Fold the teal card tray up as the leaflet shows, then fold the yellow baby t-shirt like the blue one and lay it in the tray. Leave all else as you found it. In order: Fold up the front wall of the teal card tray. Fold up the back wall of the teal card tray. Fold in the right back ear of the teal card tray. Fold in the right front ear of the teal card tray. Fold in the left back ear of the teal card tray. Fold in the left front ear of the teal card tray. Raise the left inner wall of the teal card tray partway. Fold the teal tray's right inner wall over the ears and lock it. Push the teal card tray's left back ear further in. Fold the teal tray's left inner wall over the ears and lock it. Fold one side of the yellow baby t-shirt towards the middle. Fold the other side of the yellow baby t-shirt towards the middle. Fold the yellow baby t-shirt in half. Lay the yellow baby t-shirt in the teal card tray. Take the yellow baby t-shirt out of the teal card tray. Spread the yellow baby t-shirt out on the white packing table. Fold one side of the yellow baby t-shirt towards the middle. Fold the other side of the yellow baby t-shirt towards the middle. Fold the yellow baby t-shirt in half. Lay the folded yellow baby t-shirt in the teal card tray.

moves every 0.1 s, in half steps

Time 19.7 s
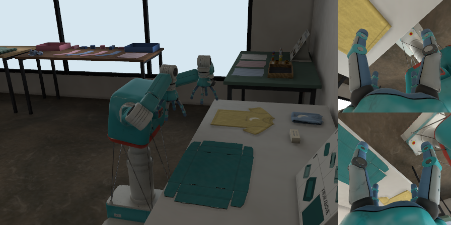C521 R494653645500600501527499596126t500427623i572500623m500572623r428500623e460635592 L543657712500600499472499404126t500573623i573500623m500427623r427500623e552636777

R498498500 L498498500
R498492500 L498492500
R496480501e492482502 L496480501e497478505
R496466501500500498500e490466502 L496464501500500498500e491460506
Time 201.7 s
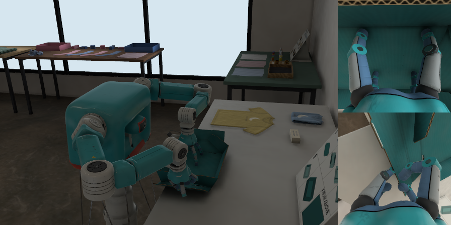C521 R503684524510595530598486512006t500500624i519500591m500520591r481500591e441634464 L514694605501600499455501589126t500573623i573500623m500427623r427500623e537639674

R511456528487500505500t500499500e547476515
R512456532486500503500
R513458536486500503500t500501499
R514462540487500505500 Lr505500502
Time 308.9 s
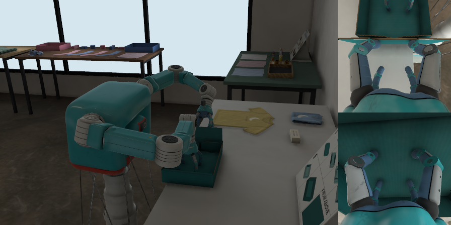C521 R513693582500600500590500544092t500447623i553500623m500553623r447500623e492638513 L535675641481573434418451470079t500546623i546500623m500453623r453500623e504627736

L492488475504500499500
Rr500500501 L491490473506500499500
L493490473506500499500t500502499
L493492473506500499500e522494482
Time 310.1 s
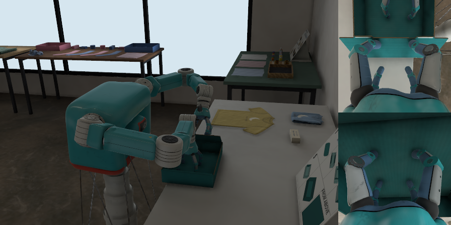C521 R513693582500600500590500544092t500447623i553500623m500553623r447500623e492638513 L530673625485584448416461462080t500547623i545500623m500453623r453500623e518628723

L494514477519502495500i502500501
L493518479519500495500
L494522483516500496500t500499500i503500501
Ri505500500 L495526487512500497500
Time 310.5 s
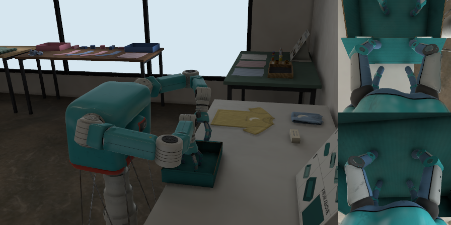C521 R513693582500600500590500544092t500447623i553500623m500553623r447500623e492638513 L529678620489591460415470457080t500547623i545500623m500453623r453500623e525629714

Ri505500500 L498528492i504500500
Ri505500501 L500528498
L500524500502502501500
L500518502
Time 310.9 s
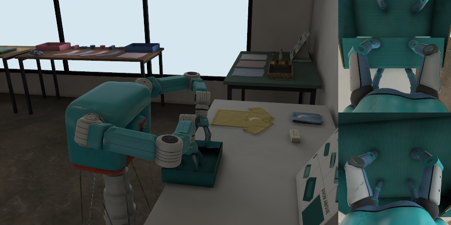C521 R513693582500600500590500544092t500447623i553500623m500553623r447500623e492638513 L528683620489592462414472457080t500546623i548500623m500453623r453500623e526632712

Rr501500500
hold
hold
L500508500496498501500t500492500i492500500m500508500r508500500
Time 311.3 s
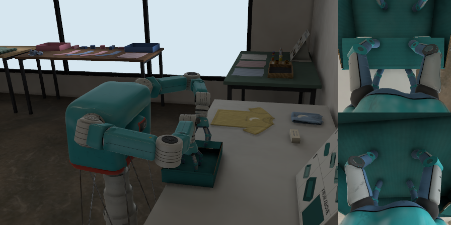C521 R513693582500600501590500544092t500447623i553500623m500553623r447500623e492638513 L528683620489592461414472457079t500546623i548500623m500453623r454500623e526632712

L500514498495498503500t500488500i488500500m500512500r512500500
L500514500500500502500t500488500i488500500m500512500r512500500
Rr501500501 L500514500510502498500t500489500i488500500m500499500r499500500
L500514498517500496500t500494500i488500500
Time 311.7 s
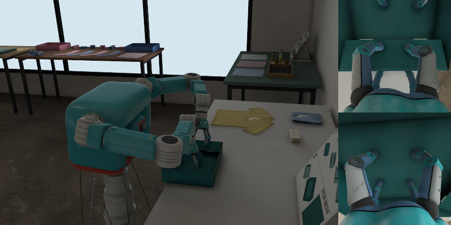C521 R513693582500600501590500544092t500447623i553500623m500553623r447500623e492638513 L528686620490593464414474456063t500535624i538500623m500458623r459500623e526633712

L500512498521500495500t500498499i495500500
L500512502523500494500t500493497i492500498m500512498r512500498
L501512504523500494500t500494498
L501512506521500495500
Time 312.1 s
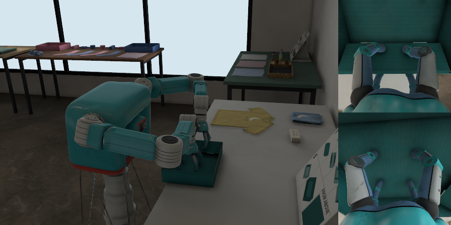C521 R513693582500600501590500544092t500447623i553500623m500553623r447500623e492638513 L528688620494597477413483453055t500531622i535500623m500463623r463500622e530632704

L501510506519500495500m500506499r505500499
L501506504514500497500t500496499m500503500r503500500
Lm500501500r501500500
Ri505500500 Lt500494499i493501499m501504500r504501500
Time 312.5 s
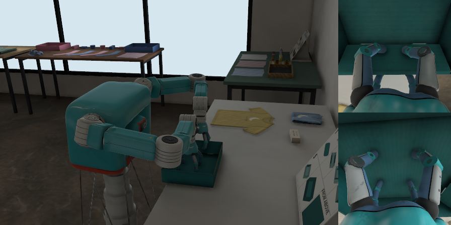C521 R513693582500600501590500544092t500447623i553500623m500553623r447500623e492638513 L528689620496599486413490452050t500530622i532500622m500466622r466500622e532632700

Rr501500501
hold
Rr501500501 Li495501499m501505499r505501499
Rr501500502 Lt500495499i494501499m501506499r506501499
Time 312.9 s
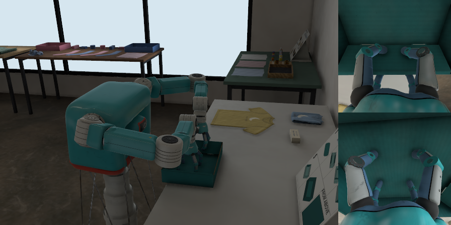C521 R513693582500600500590500544092t500447623i553500623m500553623r447500623e492638513 L528689620496599486413490452047t500527622i530500622m500467622r467500622e532632700

L502502501500500502500t500494498i493501498m501507498r507501498
Lt500493498i492502498m501509498r508502498
Li491502498m501510498r510502498
Rr501500501 L500502502502500500500t500494497i491502497m501511497r511502497
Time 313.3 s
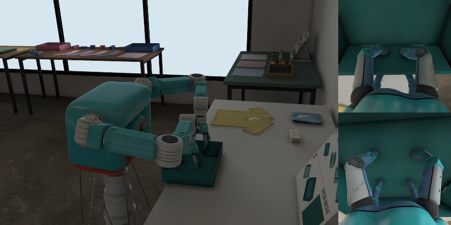C521 R513693582500600500590500544092t500447623i553500623m500553623r447500624e492638513 L529689621496599486413490452041t500524621i526500622m500470622r470500622e532632700

L500502502504500499500t500494498i491502497m501512497r512502497
Ri504500501 L500500502504500499500t500494498i491502497m501512497r511502497
L502500501504500499500t500494498i491502497m501512496r512502496
L502500501504500499500t500494497i491502496m501512496r512502496
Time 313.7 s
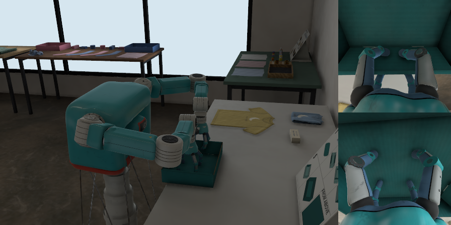C521 R513693582500600500590500544092t500447623i553500623m500553623r447500624e492638513 L529689621497599489413492452033t500521620i522500621m500474621r474500621e532632699

L500500502506500499500t500493497i491502496m501512496r512502496
Li491502496m501512495r511502495
Rr501500500 L500498500504500499500t500489496i485502494m501517493r517502493
L500498502506500499500t500488496i484502494m501518493r518502493
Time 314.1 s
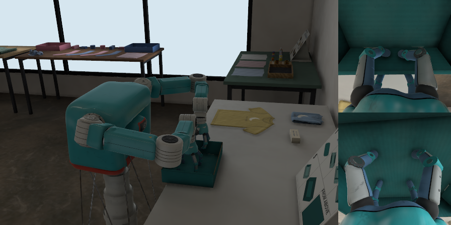C521 R513693582500600500590500544092t500447623i553500623m500553623r447500623e492638513 L529689621498600493413494451030t500519620i521500620m500476621r476500621e533631698

L500500502506500499500t500488495i483502493m501519492r519502492
L501500504506500499500t500487494i481503492m502520491r520503491
Lt500486493i480503490m502521489r521503489
Ri504500500 L501502504504500499500t500485492i479503489m502522488r522503488
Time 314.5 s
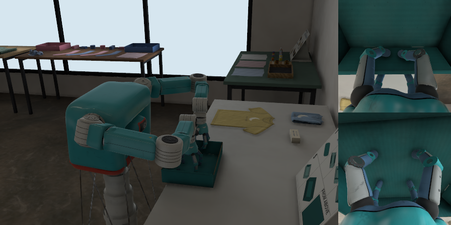C521 R513693582500600501590500544092t500447623i553500623m500553623r447500623e492638513 L529689622499600495413496451029t500519620i521500621m500477621r477500621e533631696

Li478503489m502523488r523503488
Lt500484492i477500487m500524487r524500487
hold
hold
L501502504500500502500t500482490i474500484m500527484r527500484
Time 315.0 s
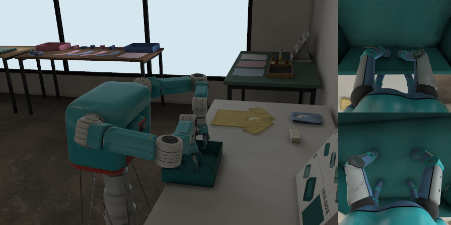C521 R513693582500600500590500544092t500447623i553500623m500553623r447500623e492638513 L529689622499600495413497451028t500518620i520500620m500477621r477500621e533631696

L501500504497500503500t500481489i473500483m500528483r528500483
L501500506496500501500i472500482m500529482r529500482e496496509
Ri503500501 L501500506496500501500t500480488i471500481m500530481r530500481e496496509
Rr501500501 L501500506496500501500t500480487i471500480m500531480r531500480e496498509
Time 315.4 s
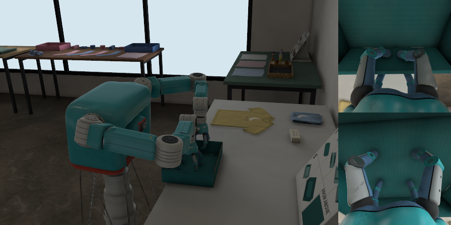C521 R513693582500600500590500544092t500447623i554500623m500553623r447500623e492638513 L529689622497600492413494452027t500518620i520500620m500478621r478500621e533630698

L501500506494500501500t500479487i470500479m500531479r531500479
L501498506494500501500
L501498504495500503500
L503498503495500503500
